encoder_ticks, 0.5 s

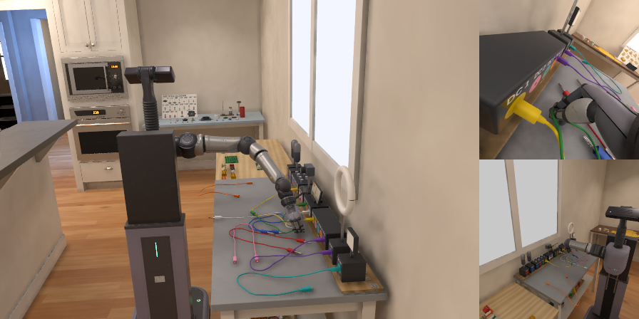R joints 126 88 -96 70 66 -21 47, -278 -638 820, -4 -34 -94, -99 11 0, 0, tips 12 37 105, 17 43 106, 3 37 104, -11 38 102. Torso joints 749. Base. Camera -1713 -326 1582, 96 -4 -29, -5 -100 -4
3481,3051,959,2845,2798,1808,2587,0,12,37,105,17,43,106,3,37,104,-11,38,102,749,0,0,2048

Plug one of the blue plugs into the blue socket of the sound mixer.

3480,3057,969,2829,2723,1805,2683,0,13,46,102,17,36,103,4,36,104,-10,39,103,749,0,0,2048
